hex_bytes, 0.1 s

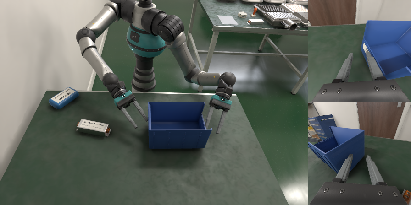R -13 658 573, 61 32 -73, -79 21 -57, 43. L 285 669 563, -32 53 -78, -95 -20 25, 42. Camera 737, 4 69 72, 100 -7 0

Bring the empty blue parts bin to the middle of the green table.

8068907B380080080070A81787F846800800800728
